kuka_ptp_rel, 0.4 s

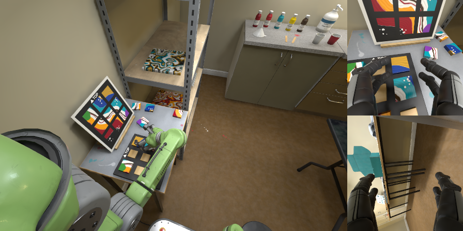R joints 0 -32 45 22 119 129 124, -14 -262 740, -90 -26 -36, 35 10 -93, 126, tips 18 -74 147, 18 74 147, -18 74 147, -18 -74 147. L joints -11 -25 49 72 93 113 -37, 454 321 940, 17 75 -64, 98 -16 6, 65, tips 18 41 146, 18 -40 147, -18 -41 146, -18 40 147. Torso joints 814. Base. Head 20 51. Camera 102 26 1655, 59 22 -78, 35 -94 0

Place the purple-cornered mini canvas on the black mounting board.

L: PTP_REL {A1 9.19, A2 12.34, A3 -5.64, A4 -8.44, A5 8.46, A6 -16.46, A7 -2.73}
L: GRIP(65.4)
